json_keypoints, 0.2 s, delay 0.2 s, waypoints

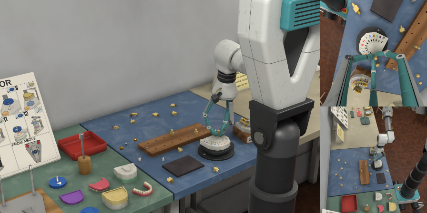R 398 -172 58, 10 -1 -99, 99 -8 10, 7, tips 0 -2 199, 12 7 199, -12 6 199. Base. Camera -753 878 869, 74 -52 -42, -58 -82 -1
{"arm": {"points": [385.3, -170.8, 177.5, 384.3, -170.5, 56.7, 410.7, -172.6, 59.4], "thumb": [0.0, -2.4, 198.6], "index": [12.0, 6.6, 198.8], "middle": [-11.6, 6.2, 198.7]}, "base": [0.0, 0.0, 0.000]}

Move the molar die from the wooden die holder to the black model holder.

{"arm": {"points": [386.2, -171.0, 177.1, 384.8, -170.6, 56.4, 410.6, -172.6, 58.9], "index": [12.5, 6.1, 198.8], "middle": [-12.1, 6.7, 199.2]}}
